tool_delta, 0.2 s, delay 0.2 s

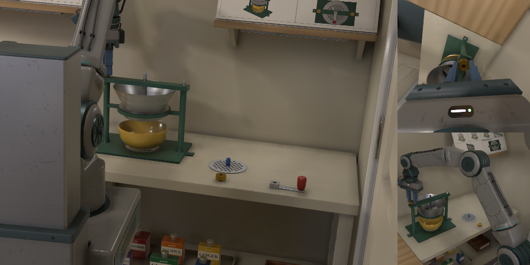R -232 425 1835, 1 100 2, -27 -1 96, 25. Camera 1468, 2 31 95, 100 -6 0

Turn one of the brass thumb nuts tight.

R501500500499501608475
